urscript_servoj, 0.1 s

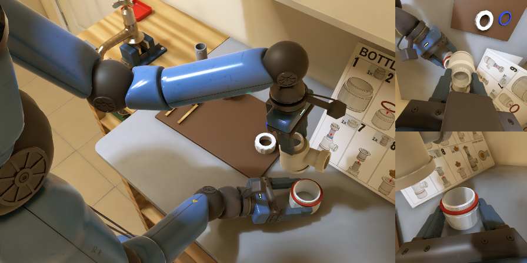R joints -21 -3 63 -100 -47 -61, 528 -212 30, 87 -43 -24, -44 -90 0, 68. L joints -40 35 70 -1 -96 145, 537 -159 194, 13 -9 -99, 96 28 10, 40. Torso joints 758. Camera 135 -481 884, 30 54 -79, 81 -58 -9
servoj([-0.3739, -0.0545, 1.0955, -1.7369, -0.8166, -1.0725]) # right
rq_move(71) # right
servoj([-0.6922, 0.6164, 1.2216, -0.0165, -1.6813, 2.5362]) # left
rq_move(147) # left
set_torso([0.758])

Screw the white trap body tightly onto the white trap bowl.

servoj([-0.3750, -0.0550, 1.0964, -1.7370, -0.8170, -1.0725]) # right
rq_move(98) # right
servoj([-0.7336, 0.7931, 0.9471, -0.0025, -1.6799, 2.4668]) # left
rq_move(179) # left
